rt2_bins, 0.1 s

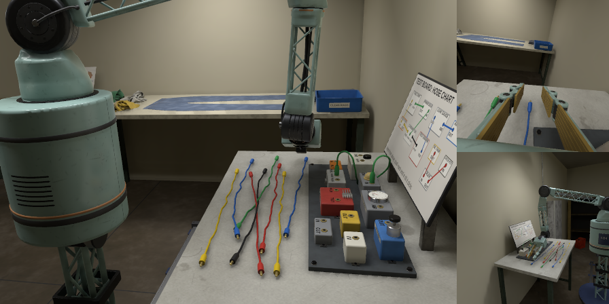R 538 -634 67, 90 -9 -42, -10 -100 0, 52. Base. Camera -886 -612 501, 93 18 -31, 17 -98 -5

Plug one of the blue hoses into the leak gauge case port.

0 128 128 126 128 128 128 180 128 128 128
